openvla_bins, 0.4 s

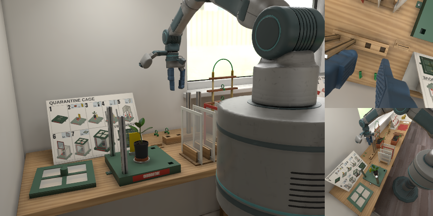R 55 -100 1330, 4 98 17, -92 10 -39, 33. Base. Camera 477, -3 -98 -21

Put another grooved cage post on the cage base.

173 123 164 134 125 130 94 128 128 128
